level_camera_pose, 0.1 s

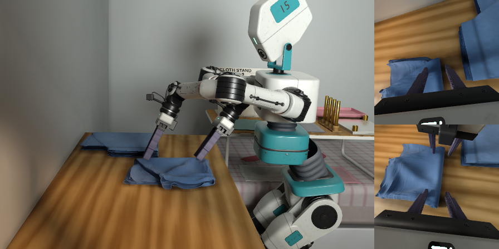R 63 471 1599, -56 81 -18, -9 16 98, 57. L -127 472 1581, -41 90 -18, -9 15 98, 57. Base. Camera 1288, 1 22 98, 100 -4 0
R516618650444581482491516598057 L468618645459590482491515598057 B500500500

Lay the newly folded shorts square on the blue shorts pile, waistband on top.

R516620650444581482491516598057 L468620645
